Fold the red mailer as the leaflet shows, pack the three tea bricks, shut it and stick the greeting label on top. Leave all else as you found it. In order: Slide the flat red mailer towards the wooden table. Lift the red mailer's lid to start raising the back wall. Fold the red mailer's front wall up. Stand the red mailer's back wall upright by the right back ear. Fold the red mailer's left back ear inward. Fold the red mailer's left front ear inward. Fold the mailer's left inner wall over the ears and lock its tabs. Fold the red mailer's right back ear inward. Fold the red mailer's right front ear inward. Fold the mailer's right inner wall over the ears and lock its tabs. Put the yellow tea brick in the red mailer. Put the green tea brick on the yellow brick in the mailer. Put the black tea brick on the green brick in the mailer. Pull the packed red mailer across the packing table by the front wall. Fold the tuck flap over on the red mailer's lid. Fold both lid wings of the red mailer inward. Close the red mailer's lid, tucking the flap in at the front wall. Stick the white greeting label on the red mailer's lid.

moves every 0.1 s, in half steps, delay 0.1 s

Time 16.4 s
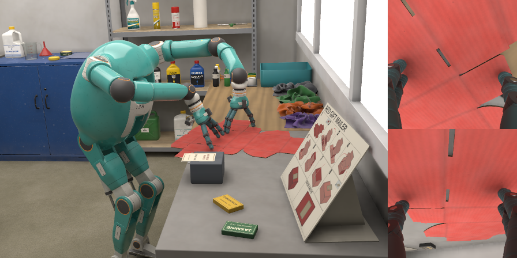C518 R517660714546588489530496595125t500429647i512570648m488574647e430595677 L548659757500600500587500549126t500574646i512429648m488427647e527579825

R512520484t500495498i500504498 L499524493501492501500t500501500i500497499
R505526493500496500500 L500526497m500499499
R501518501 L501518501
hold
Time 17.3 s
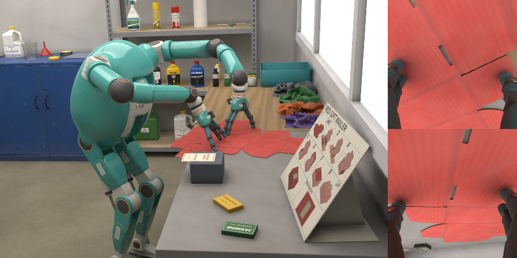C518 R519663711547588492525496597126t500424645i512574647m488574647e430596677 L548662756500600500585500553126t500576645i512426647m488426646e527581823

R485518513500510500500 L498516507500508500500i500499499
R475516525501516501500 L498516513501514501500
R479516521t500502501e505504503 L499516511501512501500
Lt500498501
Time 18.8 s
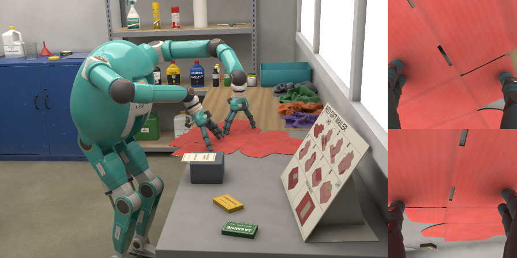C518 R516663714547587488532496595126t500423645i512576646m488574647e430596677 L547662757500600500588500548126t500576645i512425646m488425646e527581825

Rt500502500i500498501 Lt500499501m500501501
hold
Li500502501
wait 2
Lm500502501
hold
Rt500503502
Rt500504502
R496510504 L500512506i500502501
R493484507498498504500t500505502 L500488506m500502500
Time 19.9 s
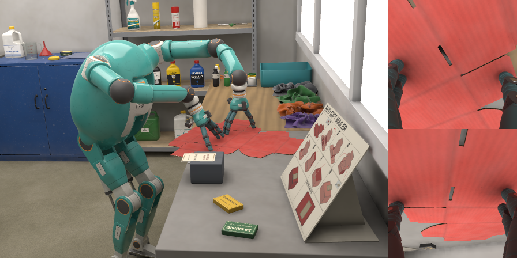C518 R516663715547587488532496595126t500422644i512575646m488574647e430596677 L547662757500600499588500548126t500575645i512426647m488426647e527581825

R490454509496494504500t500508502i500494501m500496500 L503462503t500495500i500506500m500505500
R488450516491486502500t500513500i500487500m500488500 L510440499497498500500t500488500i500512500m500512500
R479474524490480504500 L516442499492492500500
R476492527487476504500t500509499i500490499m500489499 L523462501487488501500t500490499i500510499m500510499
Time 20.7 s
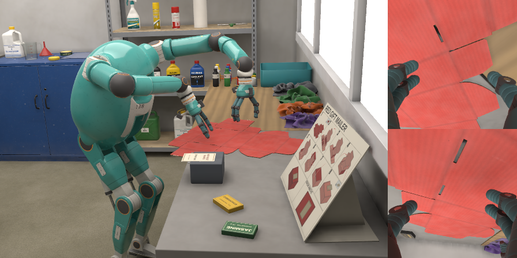C518 R508654723546588487506512599094t500442646i512552646m488553646e431590676 L555648757500599487581507558095t500558645i512447647m488446647e528573831

R477502528487476504500t500508500i500488493m500488494 L534500502484484503500t500492500i500512494m500511495
R477500528486474505500t500508500i500487487m500487488 L533498500484484503500t500492500i500512488m500512489
R476502527487476506500t500509499i500489487m500488486 L534500499484484503500t500492499i500512486m500513486
R476502527488476505500t500509495i500496493m500496493 L535500501484484503500t500491496i500504493m500505493
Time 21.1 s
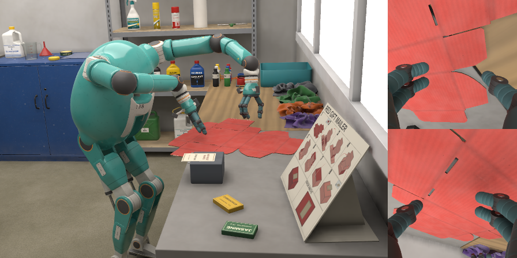C518 R503654729546588486486522597069t500450646i512536637m488536638e433588677 L563648757500597476573517566070t500549646i512463639m488462640e530576836

R477500528487476504500t500509492i500497496m500497495 L533500500486484505500t500491492i500504495m500504494
R476500527486476505500t500510489 L533500500484484506500t500490489
R476500527486476505500t500510490i500500499m500500499 L533500500484484506500t500490490i500500499m500499500
R477502528487476506500t500514496i500494497m500494497e516488509 L534500499484484506500t500486496i500506497m500506498
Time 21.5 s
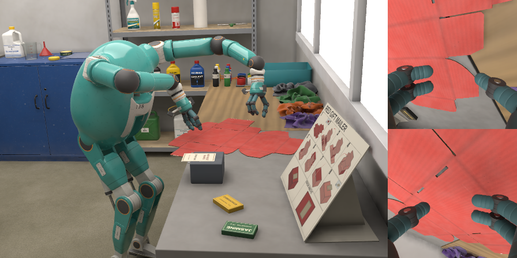C518 R498654735545588486468531590051t500463636i512531631m488531631e435587679 L570647757500593464564528572052t500537636i512469632m488468632e531579839

R477500528488476505500t500497503i500500499m500499499e516484509 L534500499484484506500t500503503i500500499m500501499
R476500527487476504500t500498500 L534500499484486506500t500502499
R476502527486476505500t500500497i500499500m500499500 L533502500485486508500t500500497i500501500m500501499
R476500527486476505500t500510494i500493498m500493498 L534498499485486508500t500490495i500507498m500507497
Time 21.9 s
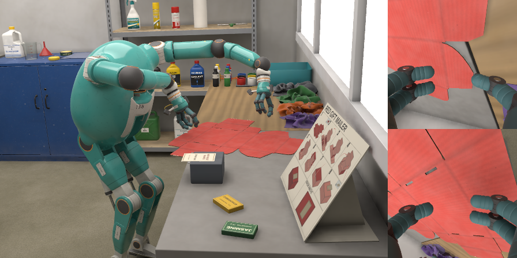C518 R492654741545588485451538579047t500466635i512530630m488530630e439585681 L578647756500589454554539575047t500534635i512470630m488470631e531583840

R476500527486474505500t500501496i500501501m500501501 L533500500485486508500t500499496i500499500m500499500
R477500528486474505500m500503501 L533502500484486509500
R477500528488476505500 L533506500484486509500
R476502527488476505500i500502500 L531522499485486508500
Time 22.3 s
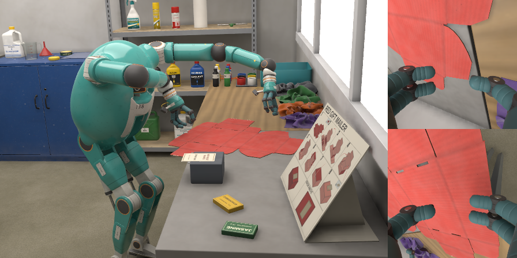C518 R487654747545588485436544563043t500469630i512530631m488529631e443584685 L585647756499583444543551574044t500531630i512470630m488471630e531588840

R477504526487476504500e525492525 L527536500488488508500
R482524522488482505500 L517552501
R486542518493486504500 L506558500497498503500
R491534508496492501500 L500542500
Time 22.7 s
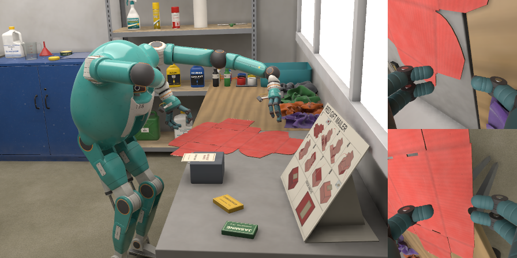C518 R483657752545588484426547548046t500468630i512531630m488531631e449584689 L589655756499578438536558573046t500532629i512469630m488469631e530596835

hold
hold
hold
R507538499
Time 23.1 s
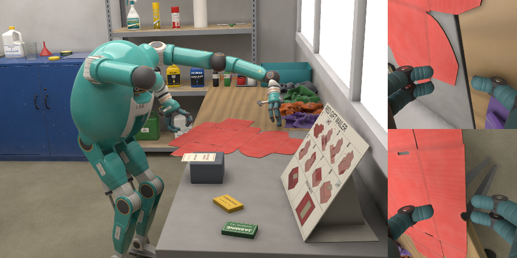C518 R482660753545588484425547546046t500468630i512531630m488531631e450587690 L589658756499578437535559573046t500532629i512469630m488469631e529599834

R519568497e503544506
R536552484e497522500
R550512474500500500500e491490490
R534478481e491474490
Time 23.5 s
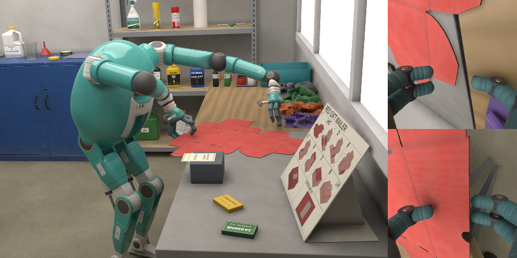C518 R488670751545588484425547546046t500468630i512531630m488531631e450592691 L589658756499578437535559573046t500532629i512469630m488469631e529599833

R513452491e493462493
R503430497e493448493
R504416499e491440492
R509410498e486436494
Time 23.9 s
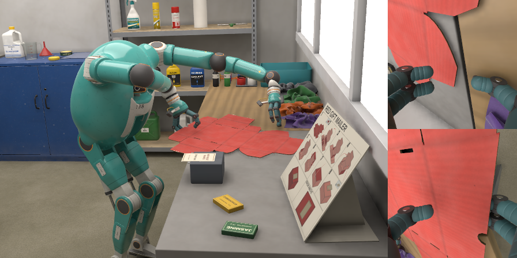C518 R491658749545588484425547546046t500468630i512531630m488531631e448584689 L589659756499578438535559573046t500532629i512469630m488469631e529599834

R510412493e482436495
R513412491e479438495
R516412491e478442496 L497502494
R518414490m500499499e477446499 L484502474
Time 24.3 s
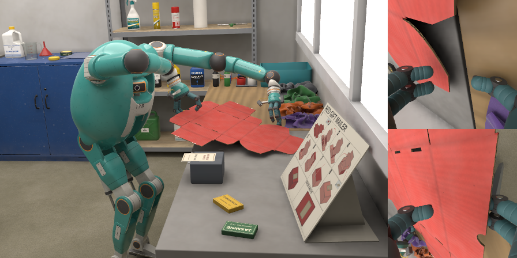C518 R494639747545588484425547546046t500468630i512531630m488531631e444570687 L589659756499578438535559573046t500532629i512469630m488469631e529599833

R519420488 L470498449
R512454492 L461502438
R503490497 L465498440
R491540505 L479500465
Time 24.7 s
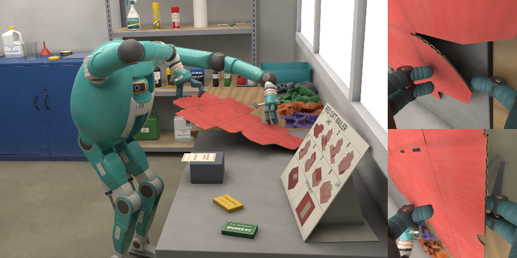C518 R497625745545588484425547546046t500468630i512531630m488531630e440561687 L583658745499578438535559573046t500532629i512469630m488469631e528598830

R484578512 L492500488
R479594513e527554506
R481596512e525558507 L501500501499502499500
R485596508e521564505
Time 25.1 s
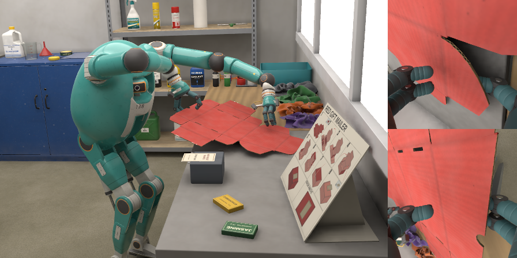C518 R493642748545588484425547546046t500468630i512531630m488531630e444569687 L581659742499578438535559573046t500532629i512469630m488469631e528598828

R488596505e518568505 L500500500500500500500
R491596505e515566505
R491588505m500501500
R477560513
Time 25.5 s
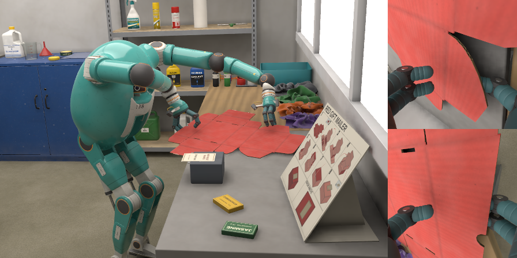C518 R491663749545588484425547546046t500468630i512531630m488531630e448584689 L581659742499578437536559573046t500532629i512469630m488469631e528598828

R462528521
R465478521e509492508
R478440512504504499500e500462500
R502448493515524492500e483478483
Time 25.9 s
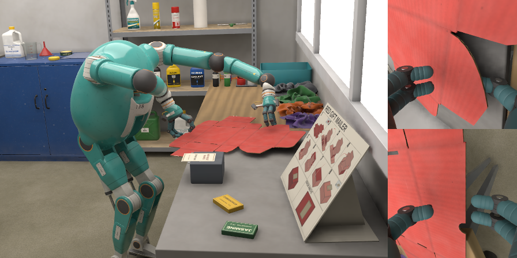C518 R484664753545588484425547546046t500468630i512531630m488531630e450590691 L581659742499578437536559573046t500532629i512469630m488469631e528598828

R521478476527546482500e469512471 Lt500499500
R531494469534554478500e462532470
R531494469537554478500e459530469
R531494469537554478500e459530472
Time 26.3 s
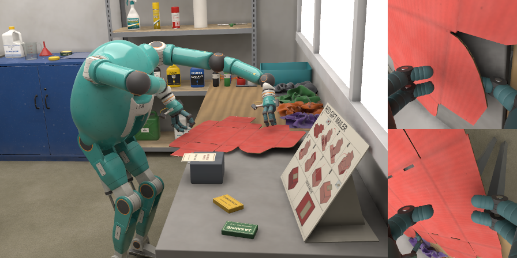C518 R489659748551585486452542577046t500468630i512531630m488531630e445590686 L581659742499578437536559573046t500532630i512469630m488469631e528598828

R531496469538552479500e459532475
R531496469539552478500e455546476
R530496471541550480500e447574480 L500502500
R530496471541550480500e443592487
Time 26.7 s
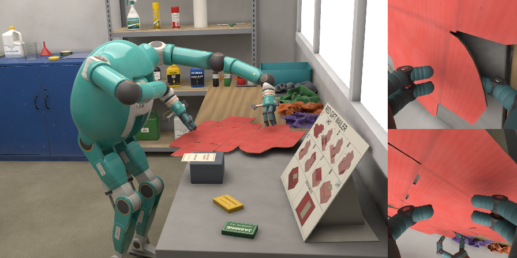C518 R496657742559580488493520598046t500468630i512531630m488531630e435598680 L581659742499578437536559573046t500532630i512469630m488469631e528598828

R529500469541548480500e441600500
R533522471533538483500e444598510
R531546475525526489500e452592519
R521548484512514492500e463576522 Lt500500499
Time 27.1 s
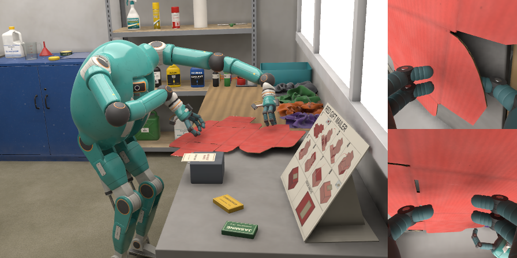C518 R503660735565576489526491596046t500468630i512531630m488531630e423619679 L581659742499578437536559573046t500532630i512469630m488469631e528598828

R506536495e475554520
R500518500e485528511
Ri500500501
R499514501
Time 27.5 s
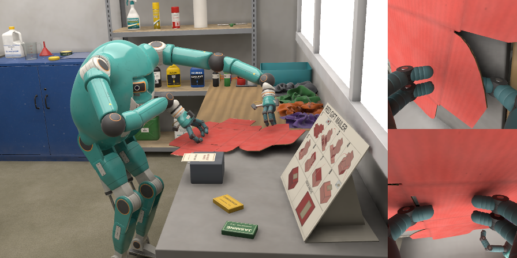C518 R505665734567574489529487595046t500468629i512531629m488531630e417630683 L581659742499578437536559573046t500533629i512469630m488469631e528598828

Ri500500502
Lt500499500
L500496500500502497500
Rt500500501 L499488501498512491500
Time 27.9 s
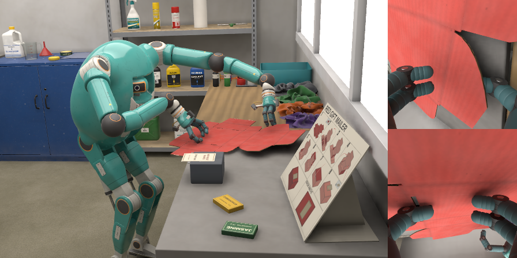C518 R505665734567574489529487595046t500468629i512531629m488531630e417631683 L581659742499578437536559573047t500533629i512469630m488469631e528599828

Ri500500503 L494478503495524483500t500499500
L491474505493530477500
L490474507491530478500t500499500
Ri500500503 L488474508491528478500t500499500
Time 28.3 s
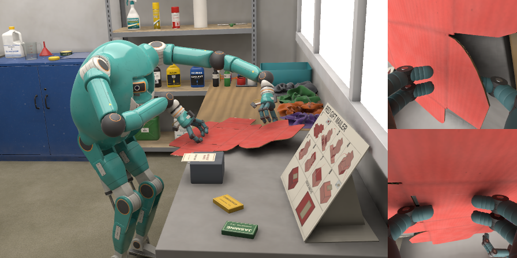C518 R505665734567573489529487595046t500468629i512531630m488531630e417630683 L579654743498575434556555562047t500533630i512469630m488469631e529597833

Rt500500501 L484474509490528477500
L482472513487528477500t500498500
L481474515487528477500t500498500
R499518501500500503500i500501504 L481472515487526477500
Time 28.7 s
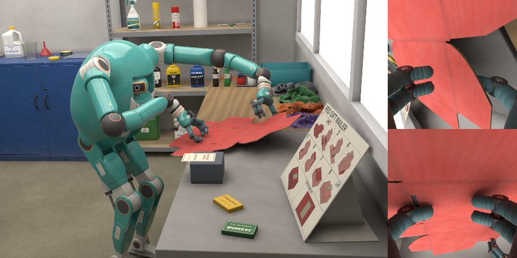C518 R505665734567573490529487595046t500468629i512531630m488531630e417630683 L576649745497570429576548543047t500533631i512469630m488469631e531596842

L479474516487526477500
Rt500501502 L476474519487526477500
L472476520486524475500t500497499
L471476521483522475500
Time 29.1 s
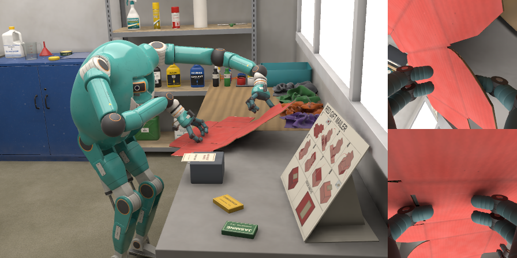C518 R505665734567574490529487595046t500468630i512531630m488531630e417630683 L570643749494563423591536523048t500534631i512469630m488469631e531596853

R500518500t500500501 L469476522483522475500t500496499
L466476525483522475500
L459478529483522475500
L446478535484520476500
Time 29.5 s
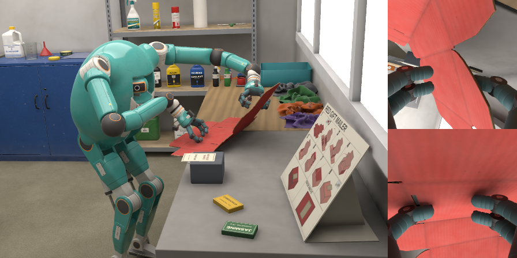C518 R505665734567574490529487595046t500468630i512531631m488531630e417630683 L563637754492554416598519503047t500533631i512469630m488469631e530598865

Ri500502503 L434480543486516478500
L427486544489510485500
L424496544495506494500t500497500
Rt500499500 L424506541
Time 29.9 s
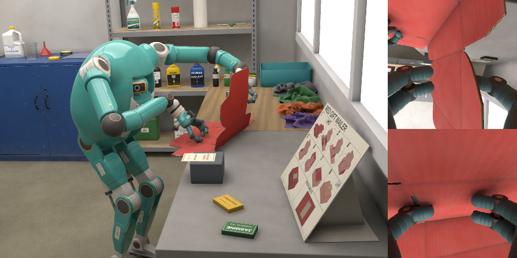C518 R505665734567574490529487595046t500468630i512531631m488531630e417630683 L548634763491548413600505492046t500532631i512469630m488469631e526598881

L427516538
Rt500499500 L439522533
L458522522t500499499
L513500491
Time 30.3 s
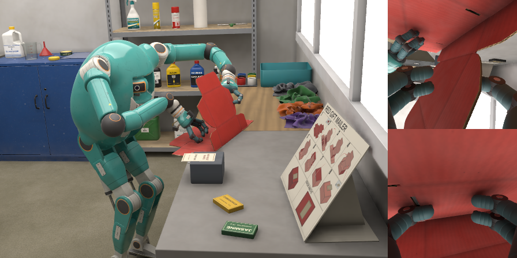C518 R505665734567574490529486595046t500468630i512531631m488531630e417631683 L534637772490548413600505492045t500531631i512469630m488469631e521593892

Rt500499500 L567478461
Ri500502502 L595478444501500501500
L598494442503496506500t500501500
L595510442509490513500
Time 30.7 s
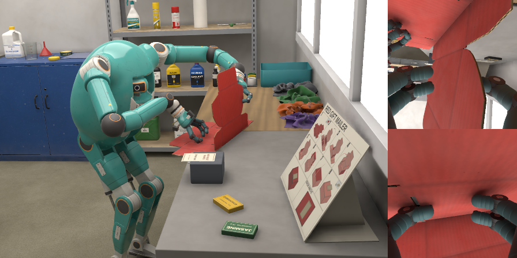C518 R505665734567574490529486595046t500468629i512531631m488531630e417631683 L548634763490548413599506492045t500531630i512469630m488469631e524597885

Rt500499501 L588522445516484521500
L575528452521476529500t500501500
L563528468524472532500
L563520516519476524500
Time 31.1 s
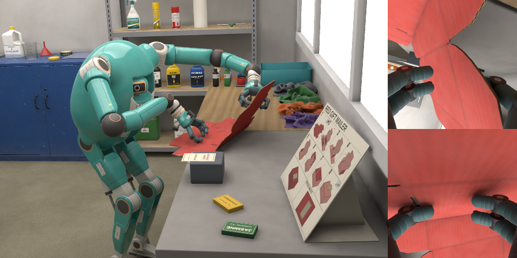C518 R505665734567574490529486595046t500468629i512531631m488531630e417631683 L565639753491556418597524506046t500532630i512469630m488469631e530599865

R496508501497498503500t500498501 L560514561511488509500t500500499
R485476511490492507500t500498502e507504505 L529506565512510484500
R472444523481482509500e522490504 L493496549516530461500
R470448527470470511500t500500499i500499499e534468496 L472490538518540451500
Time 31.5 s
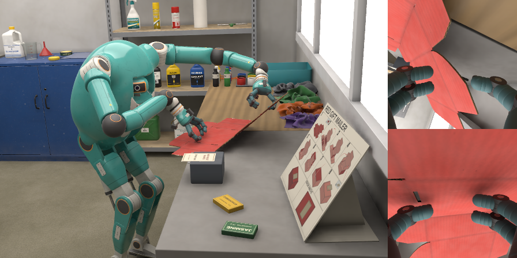C518 R503661735565575490526491596048t500467631i512533633m488531630e418631684 L574641763494565424597521510046t500532630i512469630m488469631e530597864

R470476527464460516500t500501499i500498498e539460495 L471494539518544451500
R472494528461456519500e540462497 L472496538518548454500e496466525
R473498527461456519500e544452498 L473496535519548456500
R473496527464454519500e544450501 L472494528518550457500
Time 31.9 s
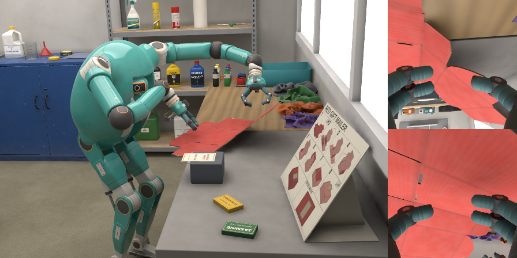C518 R496656741560579487495519598046t500468630i512531631m488531630e425624683 L568640772495577436596486477046t500532629i512469630m488469631e529589871

R473496527465454521500e542458505 L468498521519552461500
R472498528466454522500e541466509 L465504509520552463500
R473496527468452521500e539466513 L466504495519554464500
R473498527468452521500e537466515 L461512481520556469500
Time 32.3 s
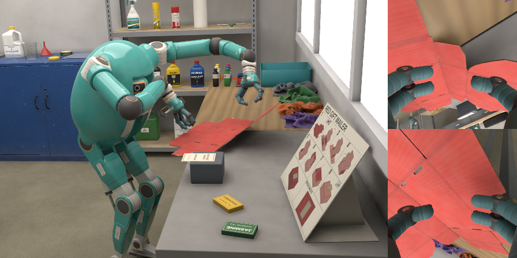C518 R490655747553584485458541581046t500468630i512531631m488531630e435614684 L561639776498586449572466439046t500532629i512469630m488469631e529584873

R473504527469452520500e537472518 L458516471521556470500
R477526523475458517500 L458516462520556471500
R483550517481468515500 L457520458521558473500
R492536509490482509500 L456516456521560476500
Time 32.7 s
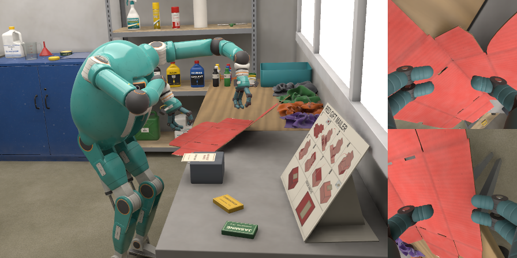C518 R484659752546587484429547552046t500468630i512531631m488531630e442609687 L552643770499593464531466411046t500532629i512469630m488469631e531583863

L456518456521560479500
L457518458521560481500
L457518458522560486500
L457518458522562488500
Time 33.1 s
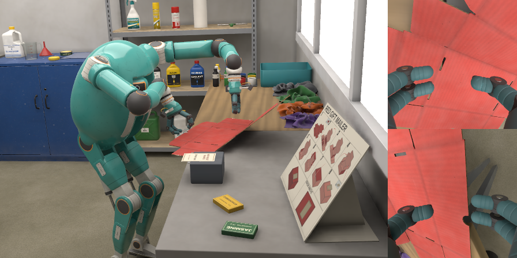C518 R484662753544588484425547547046t500468630i512531631m488531630e443611689 L542647761501598480482481404046t500532629i512469630m488469631e532583848

L458524459522562488500
L461540462519556491500
L466560468517546495500
L481570482511528498500
